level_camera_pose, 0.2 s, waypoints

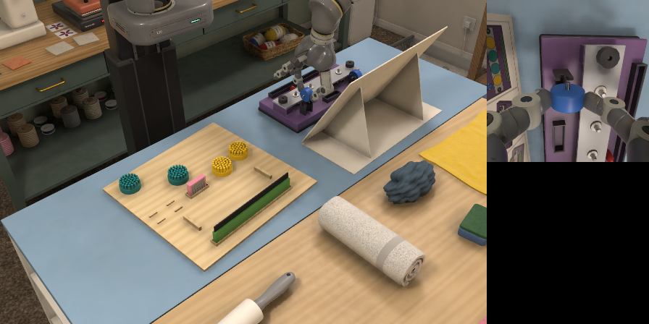R 153 836 1327, -15 98 12, -62 -19 76, 32, tips 0 -29 175, 30 103 173, 0 26 177, -30 95 176. Base. Camera 1808, -3 64 77, 100 4 0
R538709582485598512438481576032t500500500i500500500m500500500r500500500 B500500500

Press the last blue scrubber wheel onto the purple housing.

R538712582486598513437481575017t500516495i500505496m500476491 B501500500
